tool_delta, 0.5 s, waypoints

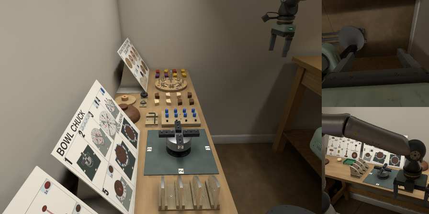R 542 256 954, 0 100 -1, 0 1 100, 110. Base. Camera 556, -1 50 87, 100 2 0

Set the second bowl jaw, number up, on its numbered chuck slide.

R589408507499500567500 B500502500
